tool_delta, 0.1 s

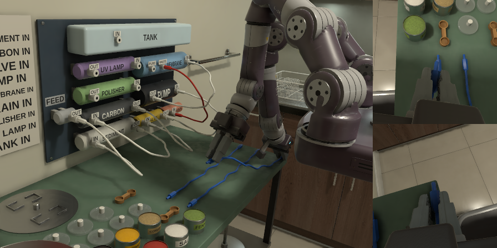R 392 520 1245, 42 75 51, 78 0 -63, 15. L 101 399 916, -43 77 -46, -73 0 69, 12. Base. Camera 1398, 2 32 95, 100 -6 0

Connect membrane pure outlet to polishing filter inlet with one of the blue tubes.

R498500502500499500485 L500501500500500500488 B500500500
